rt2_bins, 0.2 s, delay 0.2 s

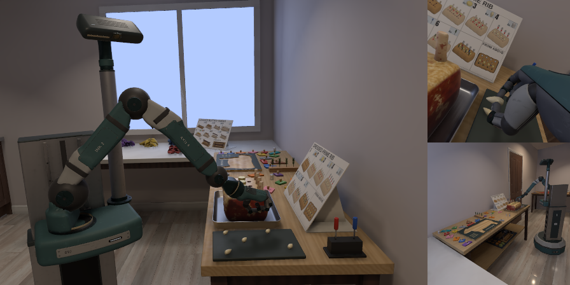R 232 610 90, -15 35 -92, 61 77 19, 3, tips 18 33 106, 18 59 108, 7 44 68. Base. Camera 1061 -60 559, -85 49 -19, 51 86 -3

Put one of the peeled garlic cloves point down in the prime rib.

0 121 132 149 122 99 155 254 128 128 128 128 128 128 128 128 128 128 128 128
